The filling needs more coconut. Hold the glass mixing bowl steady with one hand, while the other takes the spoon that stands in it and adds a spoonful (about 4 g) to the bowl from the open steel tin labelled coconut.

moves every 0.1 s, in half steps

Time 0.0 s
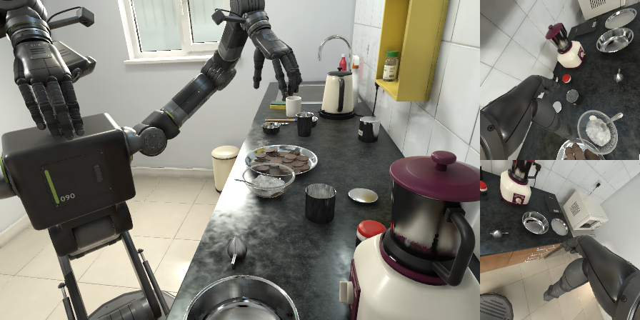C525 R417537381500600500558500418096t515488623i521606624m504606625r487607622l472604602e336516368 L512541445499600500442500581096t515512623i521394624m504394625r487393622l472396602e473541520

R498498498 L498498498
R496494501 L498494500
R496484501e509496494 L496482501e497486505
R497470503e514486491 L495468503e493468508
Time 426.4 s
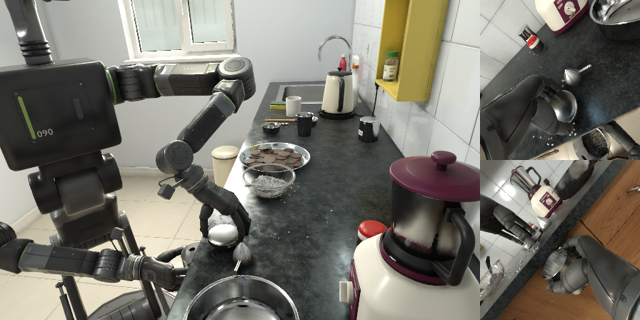C525 R459639403583509555555500416068t515506624i521588625m504589625r488590622l472589609e331617398 L478619399498600501402498518072t515498624i522411625m504411625r487418621l472416609e490538466

hold
hold
hold
L494506501500500498500
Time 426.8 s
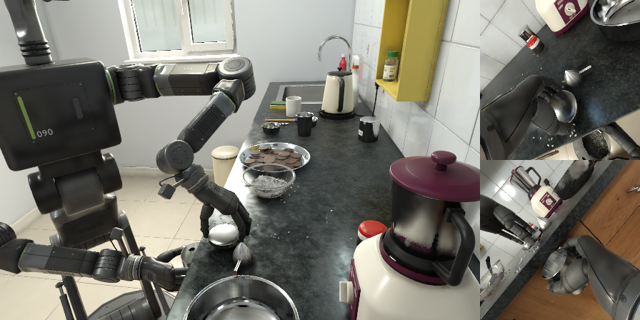C525 R459639403583509555555500416068t515506624i521588625m504589625r488590622l472589609e331617398 L478619399499600500402499518072t515498624i522411625m504411625r487418621l472416609e490538466

L490512500
L486508501500504498500
L480500502500508500500
L468498505500510500500
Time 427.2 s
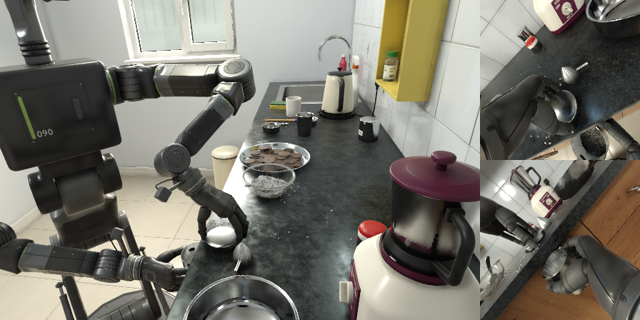C525 R459639403583509555555500416068t515506624i521588625m504589625r488590622l472589609e331617398 L476620399499600500402499521072t515498624i522411625m504411625r487418621l472416609e490539465

L459498507500508500500
L453500508500506500500
L451498509498504500500
L452498506
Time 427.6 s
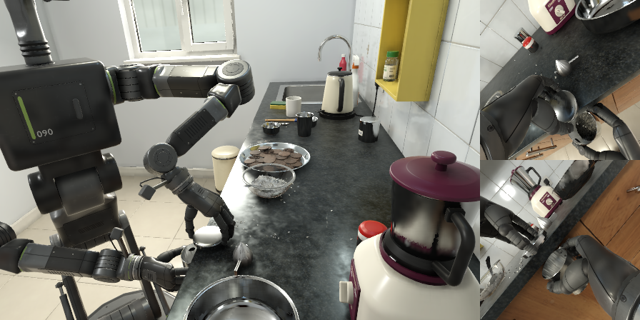C525 R459639403583509555555500416068t515506624i521588625m504589625r488590622l472589609e331617398 L467620401499600499403500525072t515498624i522411625m504411625r487418621l472416609e489540463

L453498508
L453498508e489498470
L453498508e489500470
L459498507
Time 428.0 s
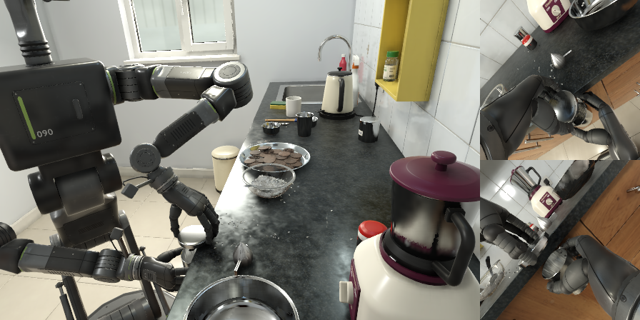C525 R459639403583509555555500416068t515506624i521588625m504589625r488590622l472589609e331618398 L459621402499600499403500526072t515498624i522411625m504411625r487418621l472416609e487541457

L468496505
L486490503
L506486501
Rt502522499 L537490502
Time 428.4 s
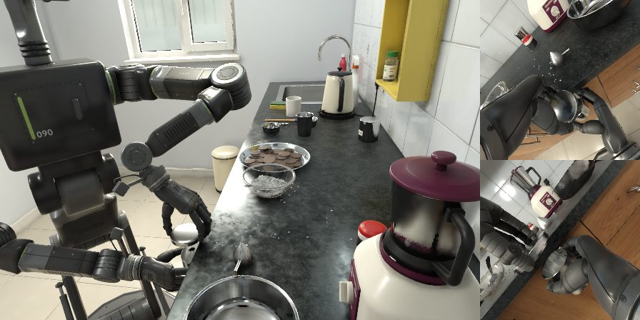C525 R459639403583509555555500416068t515506624i521588625m504589625r488590622l472589609e331618399 L455619403499600499403500525072t515498624i522411625m504411625r487418621l472416609e487541456

L562494503
L586498508
L600498509
L606496507
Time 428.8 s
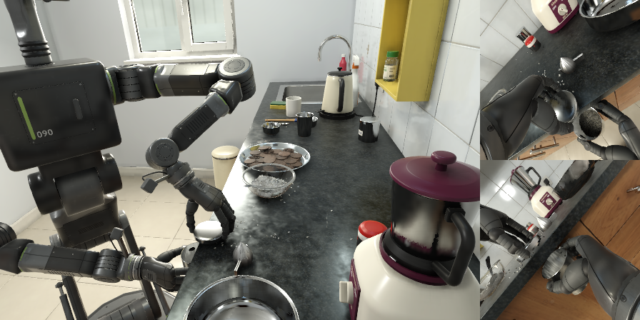C525 R459639403583509555555500416068t516506625i521588625m504589625r488590622l472589609e331618399 L469619404499600500403499525072t515498624i522411625m504411625r487418621l472416609e491538469

L604496506
L602496500
L605496495500498498500
L606496489500494498500
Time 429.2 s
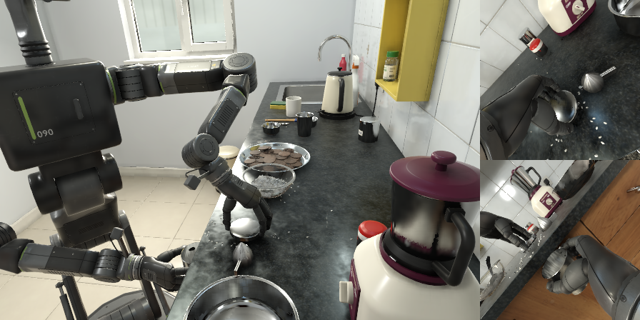C525 R459639403583509555555500416068t516506625i521588625m504589625r488590622l472589609e331618398 L494619405499600499403499525072t515498624i522411625m504411625r487418621l472416609e492537480

L604498487500492500500e501494504
L604498487500490500500
L604496487500492498500
L604496487500494498500
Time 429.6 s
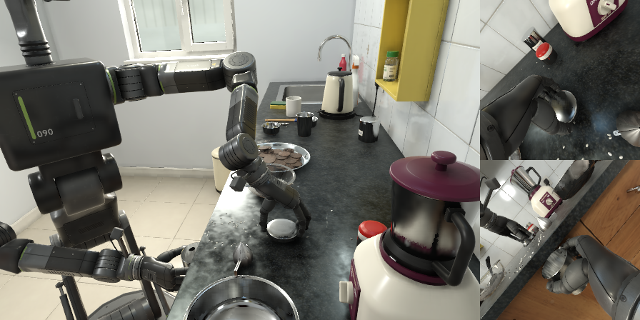C525 R459639403583509555555500416068t516506625i521588625m504589625r488590622l472589609e331618398 L514619403499600500402499520072t515498624i522411625m504411625r487418621l472416609e492537479

L600496488500496498500
L592496488
L574496490
L542498495
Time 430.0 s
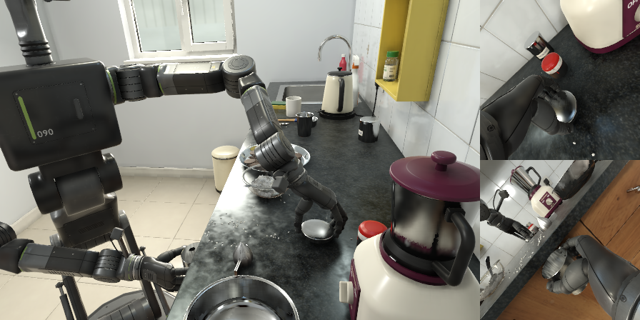C525 R459639403583509555555500416068t516506625i521588625m504589625r488590622l472589609e331618398 L537619400499600500402499518072t515498624i522411625m504411625r487418621l472416609e492539475

hold
hold
Rt500522498
hold
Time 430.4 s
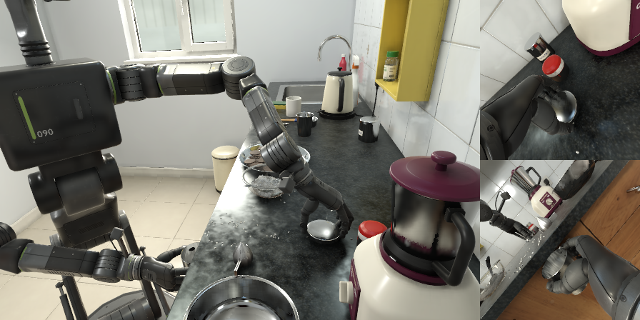C525 R459639403583509555555500416068t516506625i521588625m504589625r488590622l472589609e331618398 L538619400499600499402499518072t515498624i522411625m504411625r487418621l472416609e492539474

L498496500
hold
hold
hold
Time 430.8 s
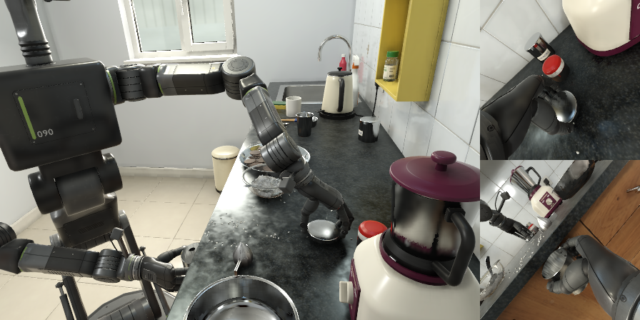C525 R459639403583509555555500416068t515506624i521588625m504589625r488590622l472589609e331618398 L538619400499600499402499518072t515498624i522411625m504411625r487418621l472416609e492539474

hold
hold
hold
L494502501502498500500
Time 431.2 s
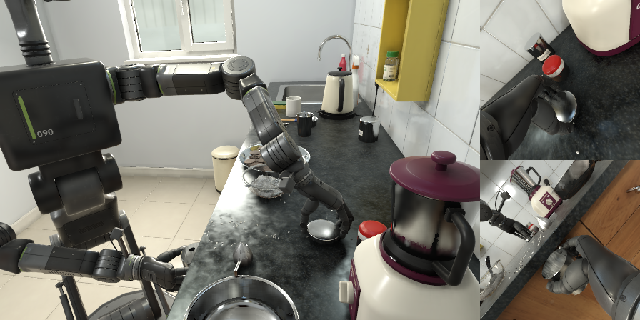C525 R459639403583509555555500416068t515506624i521588625m504589625r488590622l472589609e331618398 L538619400499600499402499518072t515498624i522411625m504411625r487418621l472416609e492539474

L490506500
L478506503
L464500504
L446496508
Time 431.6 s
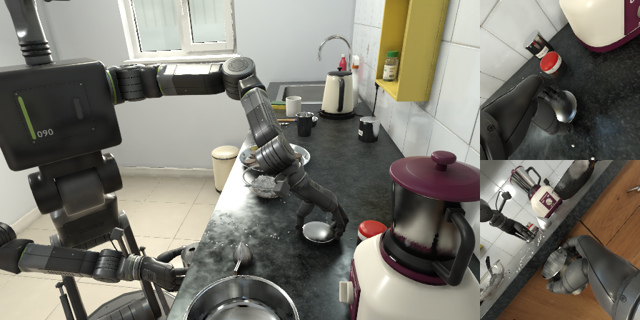C525 R459639403583509555555500416068t515506624i521588625m504589625r488590622l472589609e331618398 L535620400499600500401499517072t515498624i522411625m504411625r487418621l472416609e492539475

L430496509
L424498510
L420498509
L422498509e501490506
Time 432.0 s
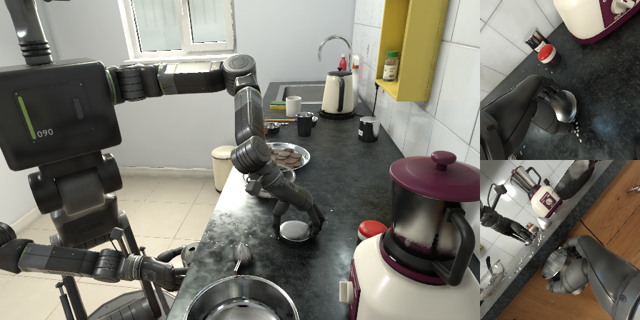C525 R459639403583509555555500416068t515506624i521588625m504589625r488590622l472589609e331618398 L522620402500600500401500517072t515498624i522411625m504411625r487418621l472416609e492538478

L424496508
L438496507
L456496506
L482492502500500502500
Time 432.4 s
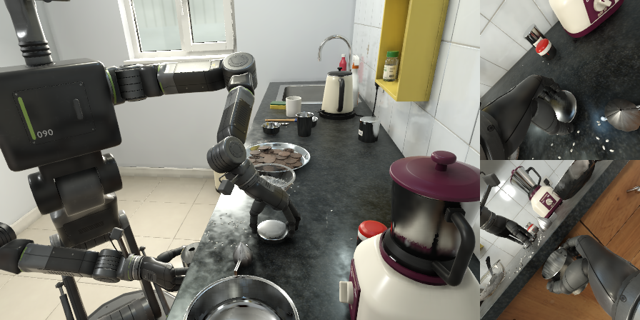C525 R459639403583509555555500416068t515506624i521588625m504589625r488590622l472589609e331618398 L507620403500600500401500516072t515498624i522411625m504411625r487418621l472416609e492537478

L503486497
L531488491
L550494487
L560498485
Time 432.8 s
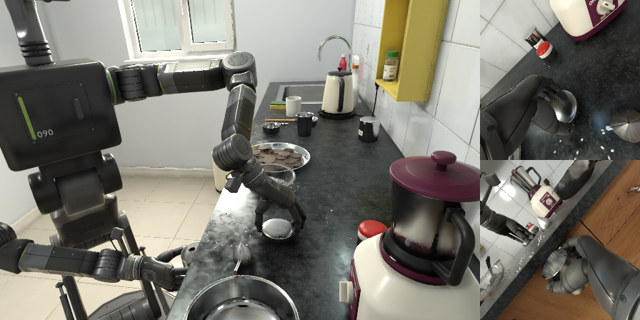C525 R459639403583509555555500416068t515506624i521588625m504589625r488590622l472589609e331618398 L511618402499600500401499517072t515498624i522411625m504411625r487418621l472416609e492537478

L558498483
L533502491
L504508499
L481506506500502498500
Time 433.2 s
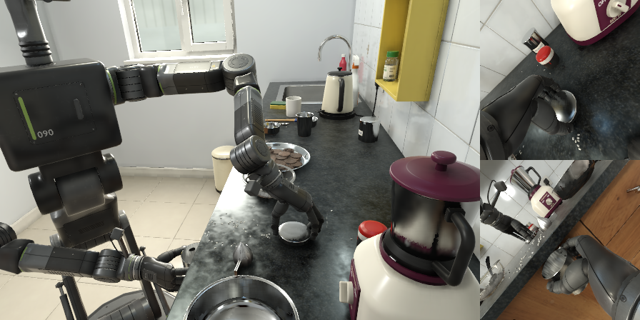C525 R459639403583509555555500416068t515506624i521588625m504589625r488590622l472589609e331618399 L521619400498600501401498517072t515498624i522411625m504411625r487418621l472416609e492538476

L467500509
L452496513500504500500
L436496518500506500500
L431496519
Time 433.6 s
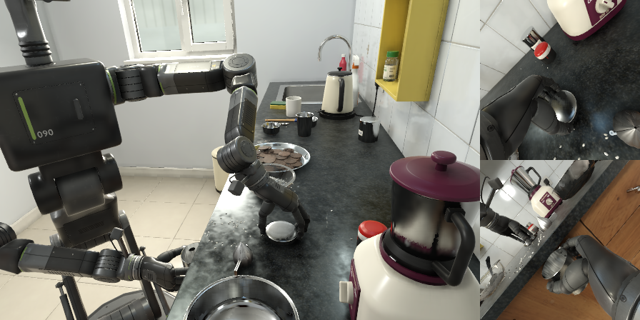C525 R459639403583509555555500416068t515506624i521588625m504589625r488590622l472589609e331618398 L511620402499600500402499520072t515498624i522411625m504411625r487418621l472416609e492538479

L429498520500502500500
L429498520500502500500
L431498519e500494502
L444498514
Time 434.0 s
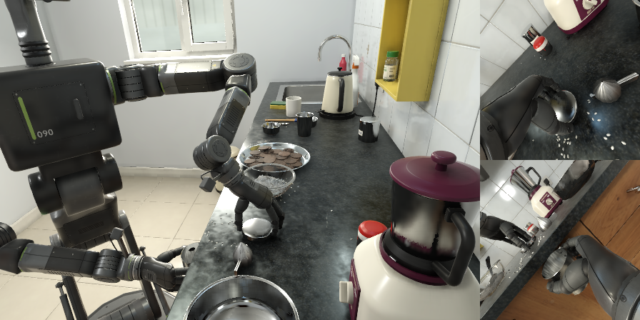C525 R459639403583509555555500416068t515506624i521588625m504589625r488590622l472589609e331618398 L497620407500600500402500521072t515498624i522411625m504411625r487418621l472416609e492537480

L461496511
L481492508
L504486507
L532488514
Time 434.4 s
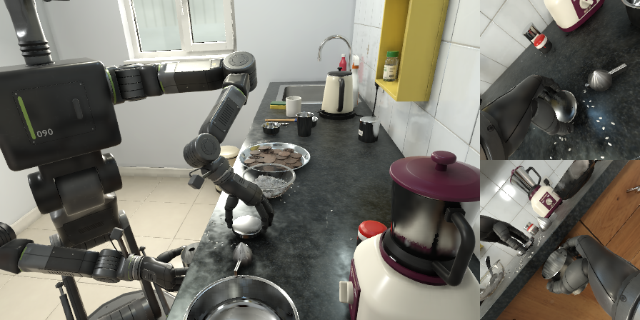C525 R459639403583509555555500416068t515506624i521588625m504589625r488590622l472589609e331617398 L493619408500600500402499521072t515498624i522411625m504411625r487418621l472416609e492537481

L556494522500500498500
L569498526499500496500
L565498525499500496500
L540496516
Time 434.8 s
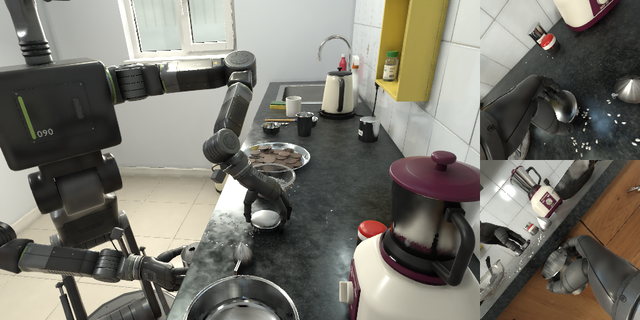C525 R459639403583509555555500416068t515506624i521588625m504589625r488590622l472589609e331617398 L506619413501600500402501521072t515498624i522411625m504411625r487418621l472416609e492537490

L513496505500500498500
hold
hold
hold
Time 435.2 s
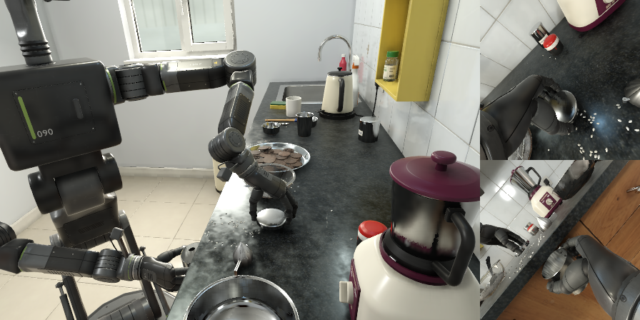C525 R459639403583509555555500416068t515506624i521588625m504589625r488590622l472589609e331617398 L508618414502600500402502521072t515498624i522411625m504411625r487418621l472416609e492537491

hold
hold
L496498501
hold
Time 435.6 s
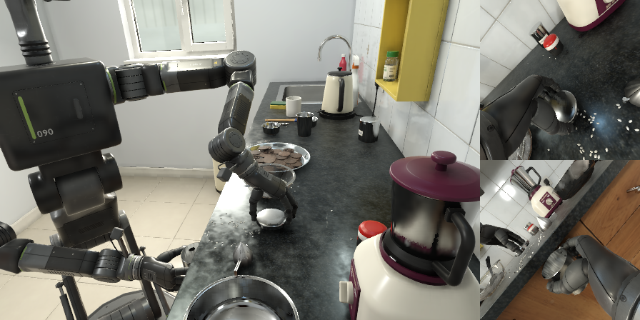C525 R459639403583509555555500416068t515506624i521588625m504589625r488590622l472589609e331617398 L508619414502600500402502521072t515498624i522411625m504411625r487418621l472416609e492537491

hold
hold
hold
hold
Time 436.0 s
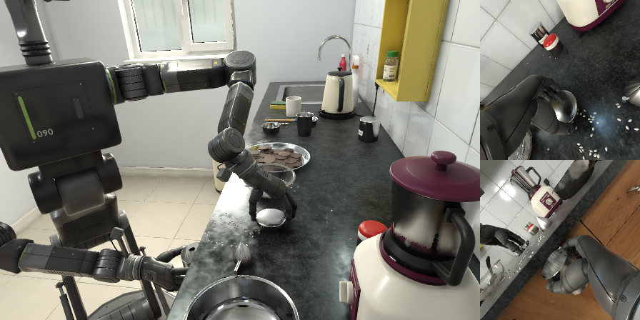C525 R459639403583509555555500416068t515506624i521588625m504589625r488590622l472589609e331617398 L508619414502600500402502521072t515498624i522411625m504411625r487418621l472416609e492537491

L479498488
R498498498 L458498476
R497498497 L439498466498500502500
R497498495 L432498462500498502500e500494445
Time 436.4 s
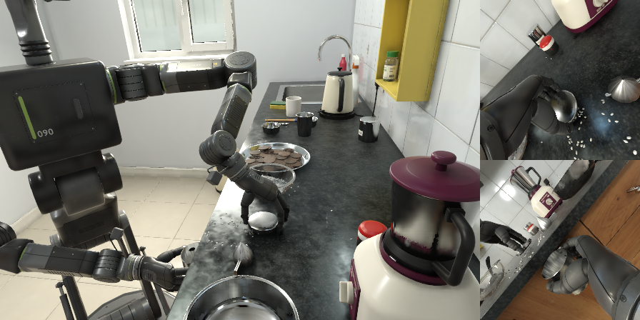C525 R459639403583509555555500416068t515506624i521588625m504589625r488590622l472589609e331617398 L503619411502600500402502521072t515498624i522411625m504411625r487418621l472416609e492537485

R497498495 L428498461500494502500
L431498458500492502500
R497498497 L443498457500490502500
L460498460500488502500
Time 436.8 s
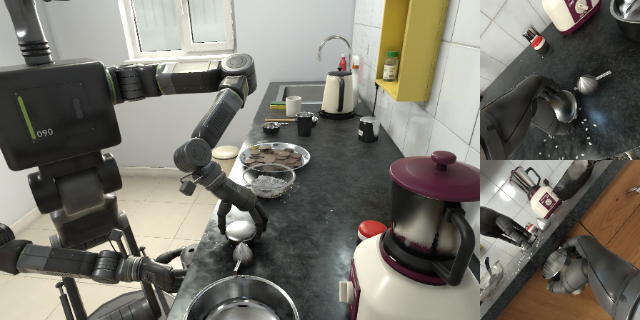C525 R459639402583509555555500416068t515506624i521588625m504589625r488590622l472589609e331617397 L489619402500600500401500517072t515498624i522411625m504411625r487418621l472416609e491537471

L476504475500490502500
L484510493500492500500
L488508503500494500500
L482500504500498500500
